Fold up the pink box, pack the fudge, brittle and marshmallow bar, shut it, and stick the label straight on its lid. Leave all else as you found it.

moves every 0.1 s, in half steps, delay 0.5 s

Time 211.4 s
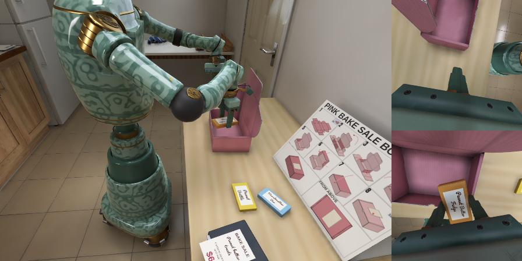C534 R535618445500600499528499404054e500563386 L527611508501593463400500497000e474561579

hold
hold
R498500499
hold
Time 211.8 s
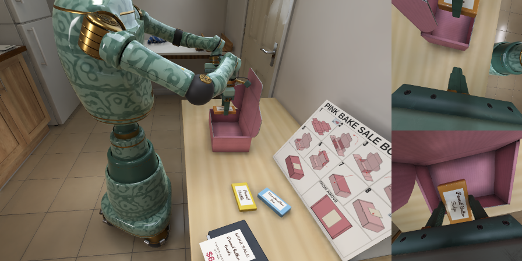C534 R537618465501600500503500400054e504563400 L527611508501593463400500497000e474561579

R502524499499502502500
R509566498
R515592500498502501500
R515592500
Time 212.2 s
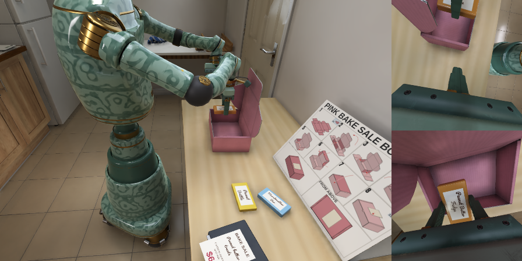C534 R537618465501600500503500400054e504564400 L527611508501593463400500497000e474561579

R511574499501500498500
R504550499
R502532501
R500524500
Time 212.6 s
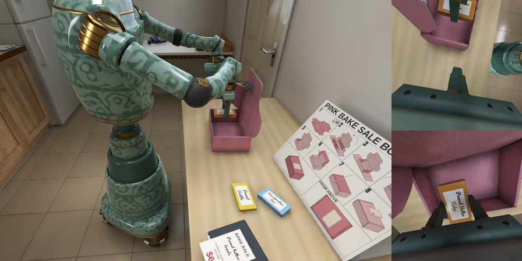C534 R538628464499600500502500400054e501569404 L527611508501593463400500497000e474561579

R500516500
hold
R498500499500500500513
R498500499
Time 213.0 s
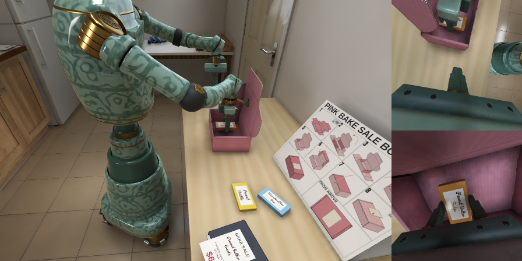C534 R540643464499600499502499400054e498574408 L527611508501593463400500497000e474561579

hold
hold
R498470499
R494418500
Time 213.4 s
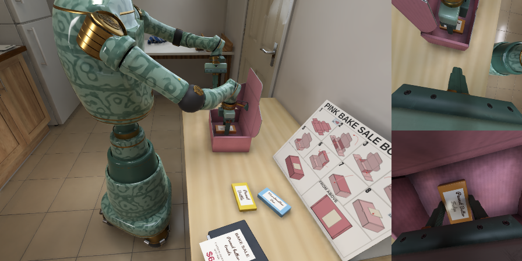C534 R541646464499600499502499400054e498575409 L527611508501593463400500497000e474561579

R492392498
R491398494
R491422479500494500500
R491450456500484500500
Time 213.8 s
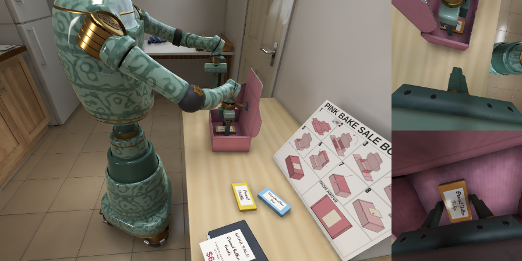C534 R540645464499600499502499400067e498574408 L527611508501593463400500497000e474561579

R488472428499472502515
R486486401499462502500
R484494384499458502500
R482494377499456502500
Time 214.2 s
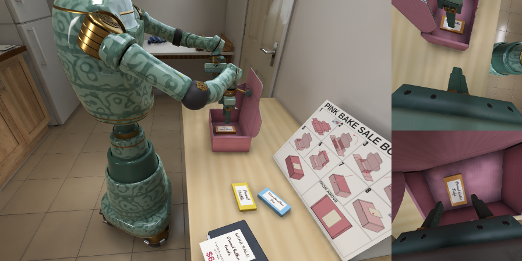C534 R539624463500600500503500400067e502566400 L527611508501593463400500497000e474561579

R482494375500454500500
R484494375500454500500
R489496375498454501500
R495498374498454501500
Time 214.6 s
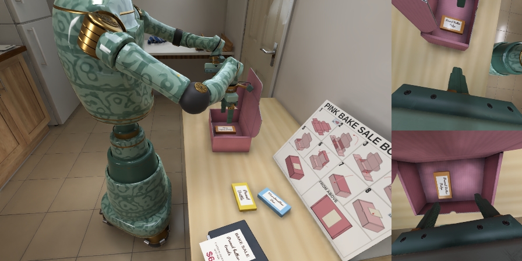C534 R536619446500600500526500403082e498564381 L527611508501593463400500497000e474561579

R503500376499452502500
R511502383500448500500
R520504387498444499500
R526506391498444499500
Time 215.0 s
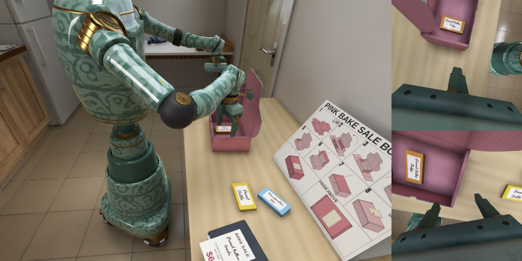C534 R532618419500600500557500418082e486561360 L527611508501593463400500497000e474561579

R531508392500444500500
R536508392500444500500
R534512397498444499500
R530520413499446498500
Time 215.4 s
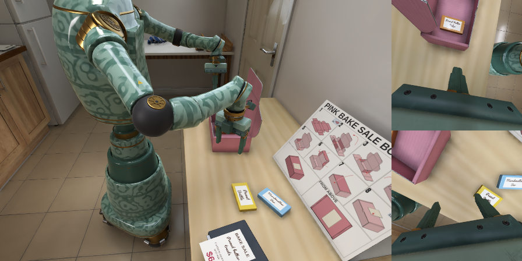C534 R534618392500600500584500446082e476556349 L527611508501593463400500497000e474561579

R522532444499458498500
R512546480498478499500
R503560511
R498572537
